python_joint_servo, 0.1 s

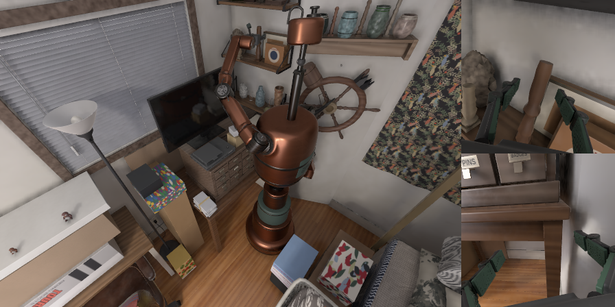R joints -14 2 66 32 103 -88 20, 162 -356 707, 98 14 -15, 17 -97 19, 138. L joints 116 17 -39 54 -94 46 6, 529 -346 1838, 40 -91 -11, -91 -41 0, 80. Torso joints 630. Camera -500 924 2256, 54 -47 -70, -70 -71 -6
right.servo_j([-0.248, 0.040, 1.147, 0.562, 1.799, -1.535, 0.354])
right.gripper.move(0.138)
left.servo_j([2.021, 0.293, -0.675, 0.951, -1.634, 0.802, 0.102])
left.gripper.move(0.080)
torso.move(0.630)

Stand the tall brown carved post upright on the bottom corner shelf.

right.servo_j([-0.248, 0.039, 1.147, 0.563, 1.799, -1.535, 0.355])
left.servo_j([2.034, 0.262, -0.675, 0.900, -1.631, 0.786, 0.078])
